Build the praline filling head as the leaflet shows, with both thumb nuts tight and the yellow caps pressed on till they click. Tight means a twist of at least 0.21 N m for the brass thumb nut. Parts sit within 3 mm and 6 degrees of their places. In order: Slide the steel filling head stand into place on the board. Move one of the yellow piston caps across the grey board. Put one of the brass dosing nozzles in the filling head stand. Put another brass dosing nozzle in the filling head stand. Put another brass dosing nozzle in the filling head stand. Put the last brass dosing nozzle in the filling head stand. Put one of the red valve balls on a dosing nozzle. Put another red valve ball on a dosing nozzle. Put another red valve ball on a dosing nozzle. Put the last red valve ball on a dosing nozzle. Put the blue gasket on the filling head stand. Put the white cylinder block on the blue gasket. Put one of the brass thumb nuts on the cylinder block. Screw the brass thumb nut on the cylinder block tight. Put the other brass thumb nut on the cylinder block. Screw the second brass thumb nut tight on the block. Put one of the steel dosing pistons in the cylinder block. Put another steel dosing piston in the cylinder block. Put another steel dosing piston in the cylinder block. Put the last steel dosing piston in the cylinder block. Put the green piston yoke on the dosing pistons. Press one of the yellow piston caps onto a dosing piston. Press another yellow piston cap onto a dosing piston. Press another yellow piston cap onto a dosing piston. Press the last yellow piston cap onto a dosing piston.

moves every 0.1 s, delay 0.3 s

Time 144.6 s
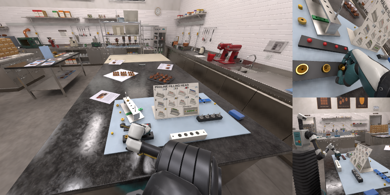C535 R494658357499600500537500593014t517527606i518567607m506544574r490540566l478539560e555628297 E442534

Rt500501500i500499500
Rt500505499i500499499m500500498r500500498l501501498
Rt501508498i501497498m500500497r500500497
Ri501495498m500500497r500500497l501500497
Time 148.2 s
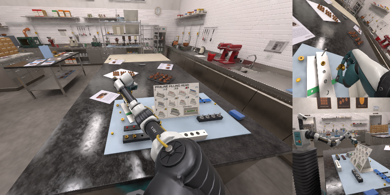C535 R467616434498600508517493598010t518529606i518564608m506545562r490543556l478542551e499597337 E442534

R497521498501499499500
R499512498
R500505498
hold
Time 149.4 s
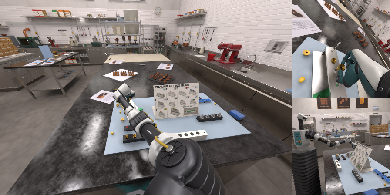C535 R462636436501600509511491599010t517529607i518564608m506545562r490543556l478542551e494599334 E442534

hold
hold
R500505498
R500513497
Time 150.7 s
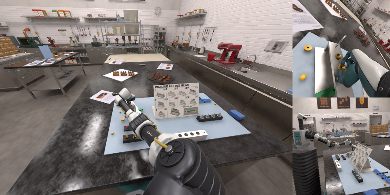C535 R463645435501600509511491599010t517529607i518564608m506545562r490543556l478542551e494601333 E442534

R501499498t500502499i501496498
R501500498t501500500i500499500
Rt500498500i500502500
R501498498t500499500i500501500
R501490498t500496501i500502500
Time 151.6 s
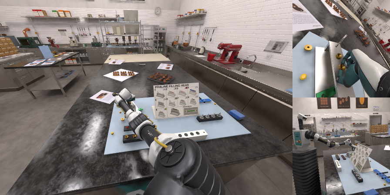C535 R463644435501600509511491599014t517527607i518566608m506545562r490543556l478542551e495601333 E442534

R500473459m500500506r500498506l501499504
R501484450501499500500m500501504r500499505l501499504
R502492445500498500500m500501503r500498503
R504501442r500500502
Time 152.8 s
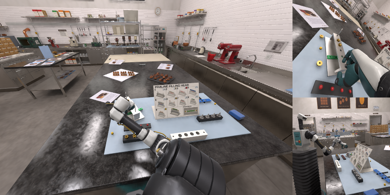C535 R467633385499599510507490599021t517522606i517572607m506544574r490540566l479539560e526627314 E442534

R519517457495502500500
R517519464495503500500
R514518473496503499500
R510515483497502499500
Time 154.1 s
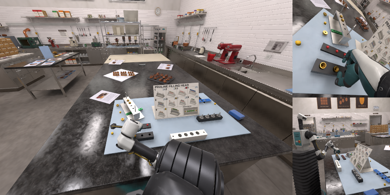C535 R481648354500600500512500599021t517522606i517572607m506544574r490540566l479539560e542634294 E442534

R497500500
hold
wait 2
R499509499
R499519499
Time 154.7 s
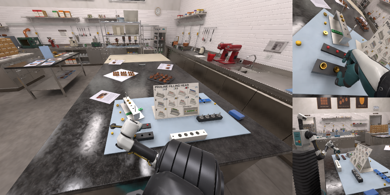C535 R481648355500600500512500599021t517522606i517572607m506544574r490540566l479539560e541634293 E442534

R499523499
R499518500500500500500
R498512499
R499506499
R499502499
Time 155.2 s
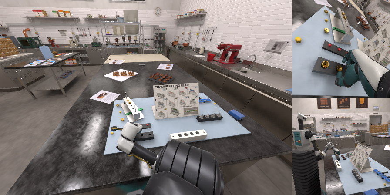C535 R481654355500600500512500599021t517522606i517572607m506544574r490540566l479539560e542635290 E442534

hold
Ri500500501
Rt500505501i500496501
hold
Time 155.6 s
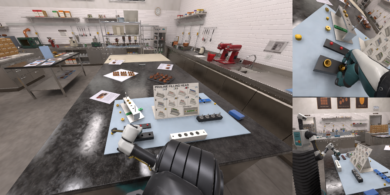C535 R480658355500600500512500599021t517522606i517572607m506544574r490540566l479539560e542635289 E442534

Rt501504500i501495500
Ri501495500
Rt501502500i501495500
Rt499497500i500496501
Ri500496501
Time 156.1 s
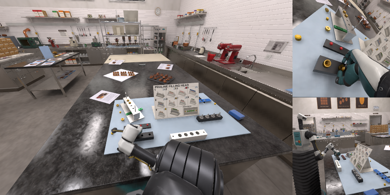C535 R480658355500600500512500599015t517526607i517569607m506544574r490540566l479539560e542635289 E442534

Ri500496500
Rt500498500i500496500
Ri500496500
Ri500496501
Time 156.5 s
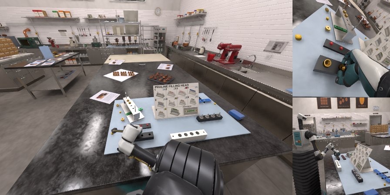C535 R480658355500600500512500599014t516524606i518563607m506544574r490540566l479539560e542635289 E442534

Rt500502500i500499500
Rt501505499i501498499m500500498r500500498l500501498
Rt501506499i501496498m500500497r500500497l501500497
Rm500500497r500500497l501501497
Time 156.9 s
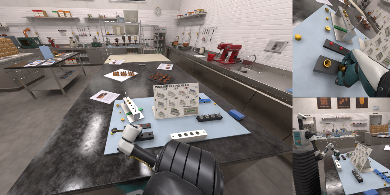C535 R480658355500600500512500599014t517523606i518561607m506544574r490540566l479539560e542635289 E442534

Rt500505499i501493498m500500497r500500497l501501497
Rt500504498m500500497r500500497
R499501500m500500497r500500497l500500498
Rm500500497r500500497l500500498
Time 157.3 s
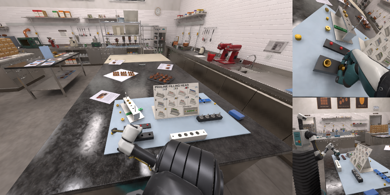C535 R480658355500600500512500599010t517528606i518562607m506544571r490540563l479540557e542635289 E442534

hold
R499498500m500500497r500501498l500501498
R499494500
R499484500m500500497r500501498l500501498
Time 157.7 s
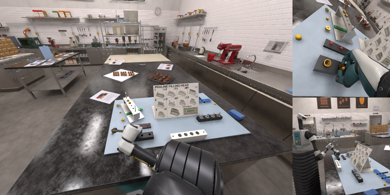C535 R481658355500600500512500599010t518528607i518562608m506544567r490540559l479540554e542635289 E442534

R498472500
R493463507501499501500
R486460519503498501500i501492496m500501499r499502499
R480462533504499501500
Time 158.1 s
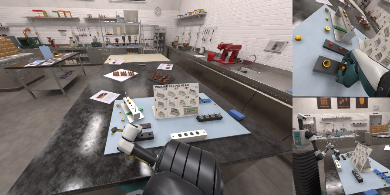C535 R481654355500600500512500599010t518528607i518562608m506544564r490541557l478541552e542635291 E442534

R479468542504501500500
R480473547504503500500
R482476549504504499500
R485477550503505499500
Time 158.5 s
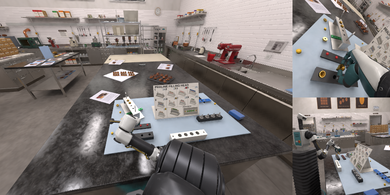C535 R476641362498600503510497599010t518528607i518562608m506545563r490543556l478541551e536632302 E442534

R488478551502506499500
R491480553501507500500
R493481554501508500500
R496484554500508500500
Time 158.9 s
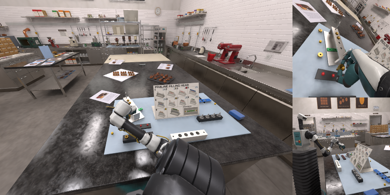C535 R470632382500600507515493599010t518528607i518562608m506545562r490543556l478541551e524626315 E442534

R498487555498509501500
R501495552497508501500t498503498
R502506548497508501500
R502517537497506500500
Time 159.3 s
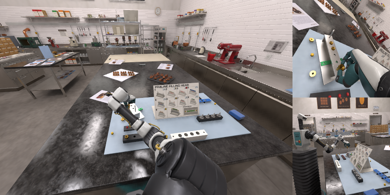C535 R467624406501600506527494596010t518528607i518562608m506545562r490543556l478541551e507613328 E442534

R502524522498504500500
R501524510
R501520503
R500513500
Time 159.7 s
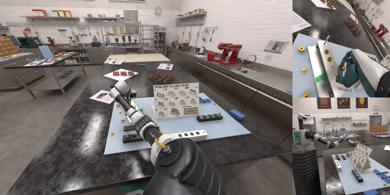C535 R468628424500600500536500593010t517529607i518562608m506545562r490543556l478541551e497603333 E442534

hold
hold
hold
hold
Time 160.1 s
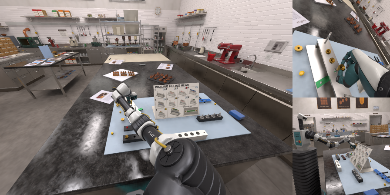C535 R468636426500600500537500593010t517529607i518562608m506545562r490543556l478541551e497603333 E442534

hold
R501498498
R502497497
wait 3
R501505498
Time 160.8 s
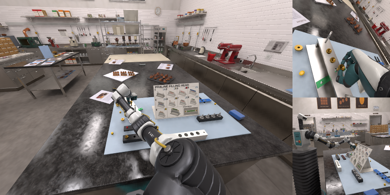C535 R468636426500600500537500593010t517529607i518562608m506545562r490543556l478541551e497604332 E442534

R501512498
R500516497
R500514497
R500512497
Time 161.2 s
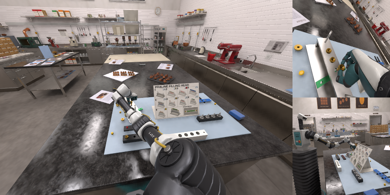C535 R468637426500600500537500593010t517529607i518562608m506545562r490543556l478541551e497604332 E442534

R500510498
R500506498
R500502498
R501500498
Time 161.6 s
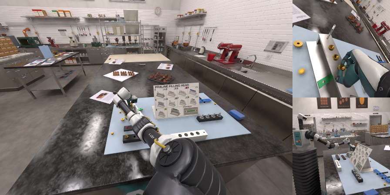C535 R468644425500600500537500593010t517529607i518562608m506545562r490543556l478541551e497606331 E442534

hold
hold
hold
hold
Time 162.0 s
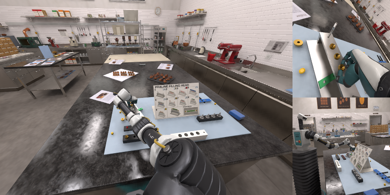C535 R468646425500600500537500593010t517529607i518562608m506545562r490543556l478541551e497606331 E442534

Rt500501499i501496498
R501499498t500501500i500499500
Rt500498500i500502500
R501497498t500499500i500501500
R501489498t500497500i500503500
R501478498499499501500t499495501i499506500m500500501
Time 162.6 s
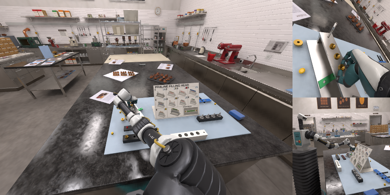C535 R468646426500600500537499593011t517528607i518563608m506545562r490543556l478541551e497606331 E442534

R501465498499495501500t499493500i498508499m500499505r500499502l501498503
R502459496498491502500t500497499i499506499m500498507r500498506l501498506
R501464494497486502500i500502500m500499507r500499504
R500472492496481502500m500500506r500497504l500500502
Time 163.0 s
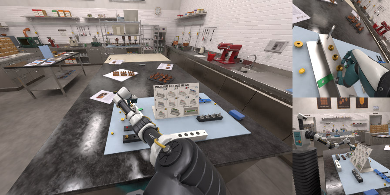C535 R468639425499600499534501594020t516522608i517569608m506544564r490543556l478541552e499605332 E442534

R499482491497479502500m500501504r500498504l500500502
R498486491498479502500m500500503
R497490489498479501500
R496491488498479501500m500500501r500501501l500500502
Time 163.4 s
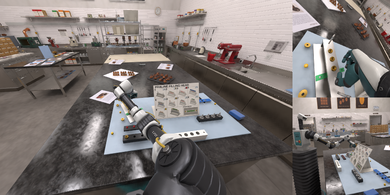C535 R468628423498600495512505599021t516522607i517572608m506543573r490539563l478539557e506604335 E442534

R496493487499479501500r500501501
R495494486499479501500r500501501
R495495485500479500500
R495495484500480500500l501500500
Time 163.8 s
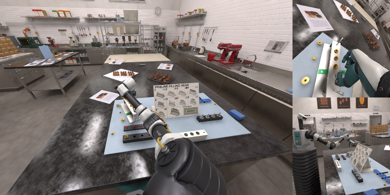C535 R466625419499600492482507598021t517522607i517571608m506543574r490540565l478539559e514604336 E442534

R494497483500479500500
R494497482500479501500
R494499480500479501500
R494498479500479500500
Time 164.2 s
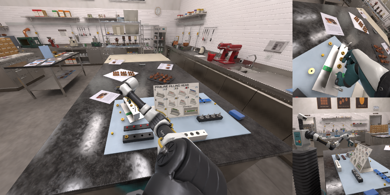C535 R464624413501600492455508589021t517522607i517571608m506543574r490540566l479539560e521604337 E442534

R494499478500479500500
R494500478500479500500
R494501477500480501500
R494501475500480501500
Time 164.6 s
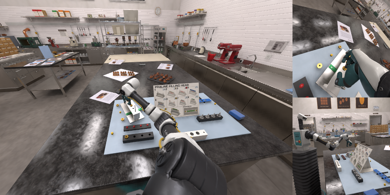C535 R461624405503600493431507572021t517522607i517571608m506543574r490540566l479539560e528603337 E442534

R495502474500479501500
R495502473500479501500
R496503472500479501500
R496504471500479501500
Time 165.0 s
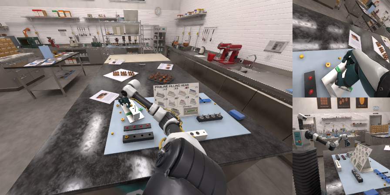C535 R460625397504600494415507553021t517522607i517571608m506543574r490540566l479539560e533602337 E442534

R497504470499479501500
R497505469499479502500
R499505468499479502500
R499506467499480502500
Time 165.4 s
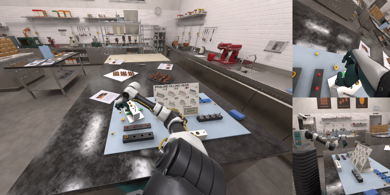C535 R458628385505600496403505522021t517522607i517571608m506543574r490540566l479539560e540600337 E442534

R500506466498480502500
R501507466498479503500
R503508466498479503500
R504509465498479503500
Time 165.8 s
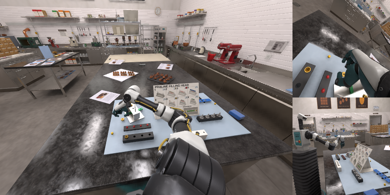C535 R457631372503600496400503493021t517522607i517571608m506543574r490540566l479539560e546597336 E442534

R505511465498480503500
R507512466498480504500
R509515470499481503500
R511517476500482503500
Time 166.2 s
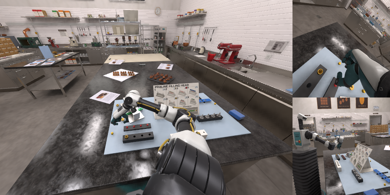C535 R458634360501600495405499468021t517522607i517571608m506543574r490540566l479539560e549595336 E442534

R512520488502486501500
R513521498504489500500
R510517505504494499500
R507511506504497498500
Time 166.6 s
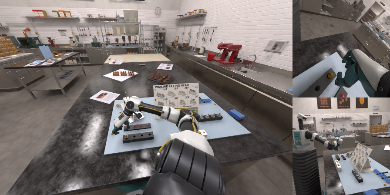C535 R462641350498600494417495445021t517522607i517571608m506543574r490540566l479539560e553594335 E442534

R503505504
hold
hold
hold
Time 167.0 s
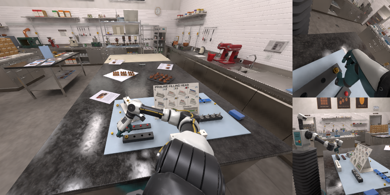C535 R466647352500600499421499438021t517522607i517571608m506543574r490540566l479539560e554596333 E442534

hold
hold
R498499500
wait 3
R500510498
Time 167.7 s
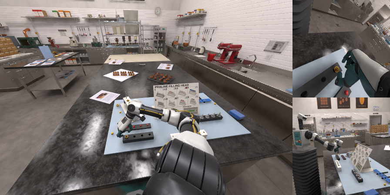C535 R466648352500600500421500438021t517522607i517571608m506543574r490540566l479539560e553598333 E442534

R501521497
R500525498
R500520499
R499512499
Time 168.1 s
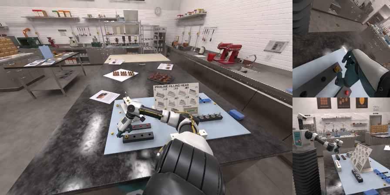C535 R466652352500600499421499438021t517522607i517571608m506543574r490540566l479539560e552601331 E442534

R500506499
hold
Rt500501500
Rt501505500i500495500
